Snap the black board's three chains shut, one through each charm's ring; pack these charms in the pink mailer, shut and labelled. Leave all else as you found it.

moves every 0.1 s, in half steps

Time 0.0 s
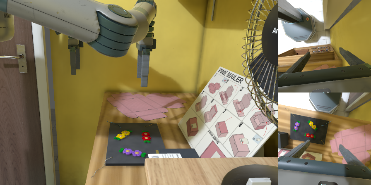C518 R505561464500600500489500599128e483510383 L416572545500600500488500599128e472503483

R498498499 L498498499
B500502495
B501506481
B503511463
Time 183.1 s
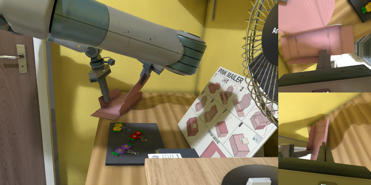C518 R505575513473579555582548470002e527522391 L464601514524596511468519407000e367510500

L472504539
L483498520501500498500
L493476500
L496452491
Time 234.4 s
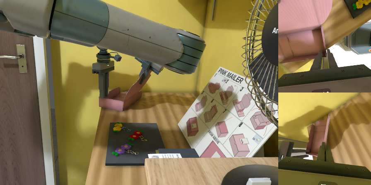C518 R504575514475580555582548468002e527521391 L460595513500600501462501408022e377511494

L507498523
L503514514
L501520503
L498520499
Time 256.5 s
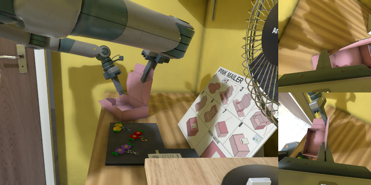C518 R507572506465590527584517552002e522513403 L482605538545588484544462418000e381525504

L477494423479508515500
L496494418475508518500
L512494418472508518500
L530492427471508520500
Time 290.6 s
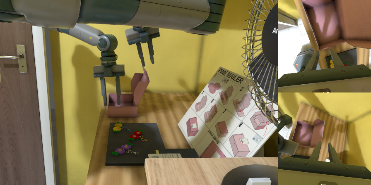C518 R512548494522587545594470513030e536497389 L474594477510599494599489495048e389500507

R502496501 L510518387523516500500
R492500498 L523518381526518504500
R484504495502500497500 L532516379527518509500
R476510493503502495500 L539512378526518511500
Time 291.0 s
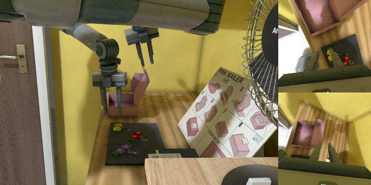C518 R511548494522587545594469513030e535497389 L477597460509599506599492485048e405500500

R473510491504502493500 L537510385525516513500e633502412
R478508494 L527506418518512509500e595500432
L513502456e553498459
hold
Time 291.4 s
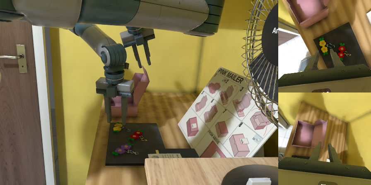C518 R508550493525585546593466511030e535497390 L483598445504598518597500477048e423500488

hold
R496498500
R497498498
hold
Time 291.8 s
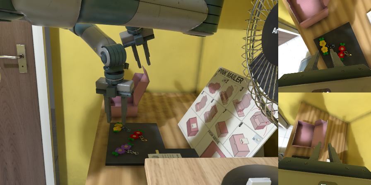C518 R508550493525585546593466512030e535498390 L482598445504598517597500477048e423500488

hold
R497496498
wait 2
L500522504500482500500
L502544508497466501500
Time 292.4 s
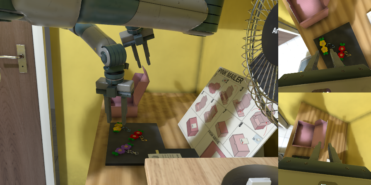C518 R507550493525585546593466512030e535497390 L483599445504598517598500479048e423501488

L502554508497466501500
L500546507
L498528503
hold
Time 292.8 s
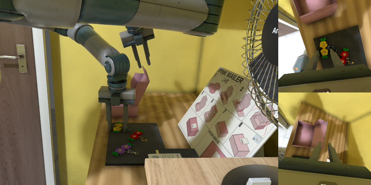C518 R508550493525585546593466512030e535497390 L483607447501599516600500494047e423507487

hold
hold
hold
hold
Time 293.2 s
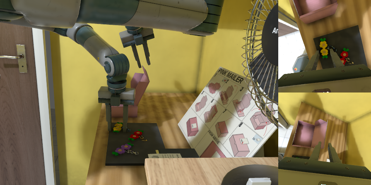C518 R507550493525585546593466512030e535497390 L483607447501599516600500494048e423507487

L497502501502500501497
L497500501
L497498501502500501497
L497498501500500500500
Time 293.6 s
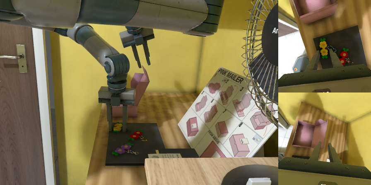C518 R508550493525585546593466512030e535497390 L483607447501599517600500494042e423507486

L496498500500500500497
hold
L498500499500500500497
hold
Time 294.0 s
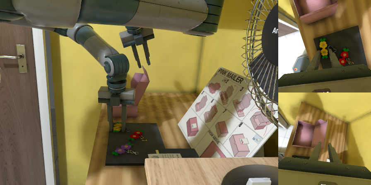C518 R507550493525585546593466512030e535497390 L483607447501599517600500494036e423507487

L498498499500500500497
L498494499
L498470499500500500497
L497444501
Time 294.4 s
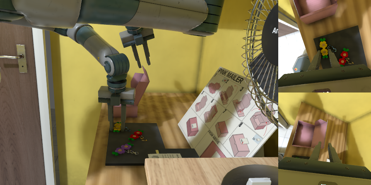C518 R508550493525585546593466512030e535497390 L483606447501599517600500494032e423507487

R500496500 L495434509501506498500
R503492499499500502500 L491442518499512497500e476456525
R504488500 L486454527498518496497e469462528
R504486500498500503500 L484460535498520496496
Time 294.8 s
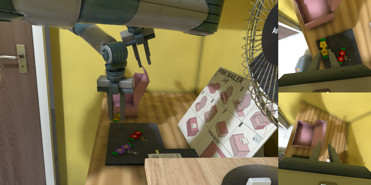C518 R508549493525586546594467512030e535497390 L482596449503599516599499488030e420499490

R506486501 L483464539499522495509
R507486500498498503500 L482466545497526493497
R510486499498498503500 L481470559497534493500
R512486500 L476472574498544492500
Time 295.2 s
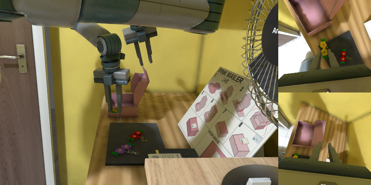C518 R510547494522587545594469513030e535496389 L479591457509599514596495474028e411494497

R510492499 L476474593500558493496
R507496500 L478476606500566493509e401472547
R503502499 L485478601500562496497e417478536
R501504498 L492482586502554497500e442484523
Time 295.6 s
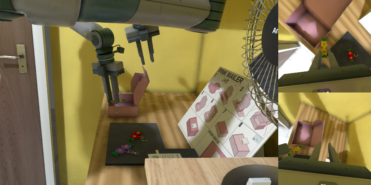C518 R511546494522587544594470513030e536495389 L476587471516598510584492446027e395490505

R499504497 L498486569503542499500
R498502496 L501490559504534500496
R495500497501500498500 L503494553503532502509
R492502498 L504496554503532502509
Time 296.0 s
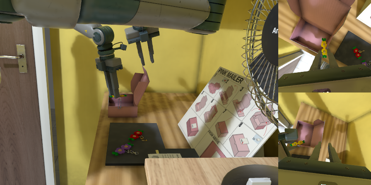C518 R511547494522587545594469513030e536496389 L476585485518598507566493425025e389488507

R488506497 L508502564505544503500
R486508496502500497500 L511506574507556504500
R483510497503502495500 L515514587508572502500
R482510496503502495500 L520518594510582503500
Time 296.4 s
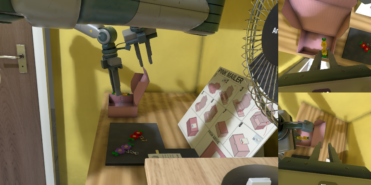C518 R509549493524586545594468513030e535497389 L478586497517598504541496409025e387490508

R483506497 L515516575508568502500
L508508545
L502502515
hold
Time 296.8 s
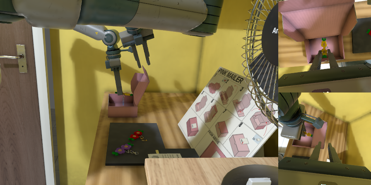C518 R507550494525585546593466512030e535498390 L480589507517599502513499401025e388493508

L499498497500502500500
hold
hold
hold
